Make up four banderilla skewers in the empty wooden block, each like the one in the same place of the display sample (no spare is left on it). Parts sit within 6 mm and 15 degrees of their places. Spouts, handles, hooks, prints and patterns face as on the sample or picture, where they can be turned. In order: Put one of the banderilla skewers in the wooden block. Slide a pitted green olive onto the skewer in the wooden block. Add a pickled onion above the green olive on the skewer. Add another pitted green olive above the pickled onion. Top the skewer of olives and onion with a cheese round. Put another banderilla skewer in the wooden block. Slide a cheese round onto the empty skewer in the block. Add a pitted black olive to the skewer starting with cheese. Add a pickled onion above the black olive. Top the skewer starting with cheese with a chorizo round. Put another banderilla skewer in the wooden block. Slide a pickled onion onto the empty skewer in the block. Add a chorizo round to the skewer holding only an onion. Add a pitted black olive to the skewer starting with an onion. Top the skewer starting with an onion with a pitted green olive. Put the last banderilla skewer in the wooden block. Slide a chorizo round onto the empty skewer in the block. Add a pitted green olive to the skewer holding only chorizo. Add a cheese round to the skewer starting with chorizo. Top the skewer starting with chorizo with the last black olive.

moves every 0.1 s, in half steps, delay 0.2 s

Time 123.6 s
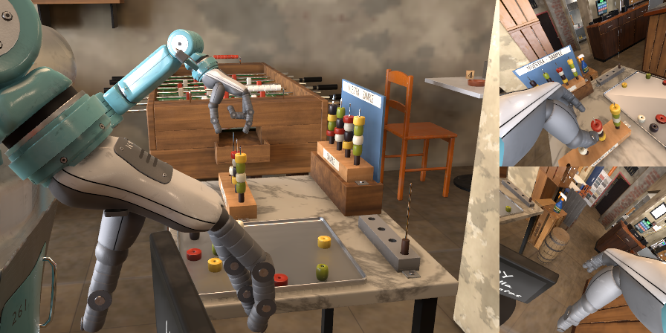C518 R487554329500600500600500510096t515488623i521606624m504606625e430553283 L490565520501593463400500499030t515484624i515423625m506457574e410564548

L497526399498506500500e515500497
L498542403498506500500
L499556410500506500500
L497566418500506502500
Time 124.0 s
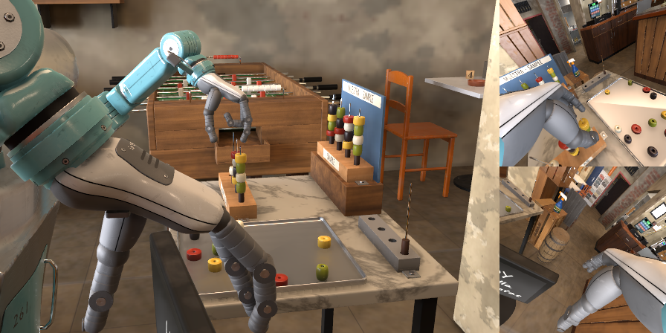C518 R487553329500600500600500510096t515488623i521606624m504606625e431553283 L489567498499593463400500503029t515484624i515423625m506457574e413564548

L498574424498506502500
L497582436498506500500
L498588451498506500500
L498582469500504500500
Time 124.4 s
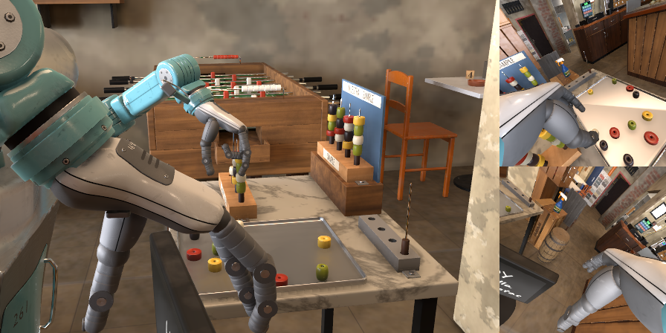C518 R487554329500600500600500510096t515488623i521606624m504606625e431553283 L488582481497593463400500507029t515484624i515423625m506457574e417567547

L499568484
L499542494
L500518498
L500504500
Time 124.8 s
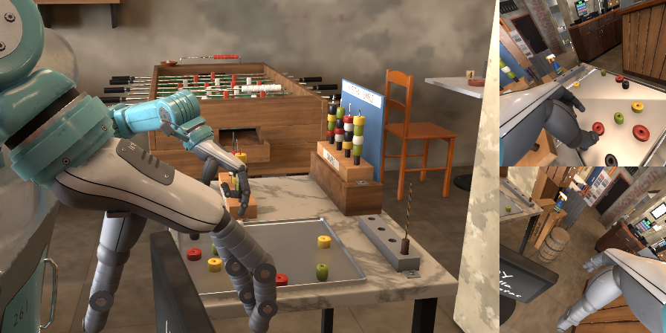C518 R487554329500600500600500510096t515488623i521606624m504606625e431553283 L488597475496593463400500509029t515484624i515423625m506457574e416570548

hold
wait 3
L500500502
hold
L500500502500502500500
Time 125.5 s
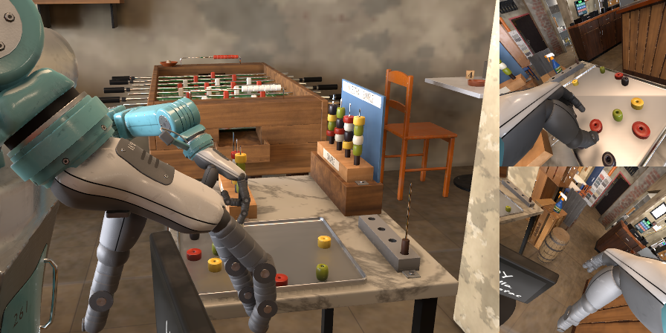C518 R487554329500600500600500510096t515488623i521606624m504606625e431553283 L488599475496593463400500509029t515484624i515423625m506457574e416571548

hold
hold
hold
L500510492t500495500i500505500
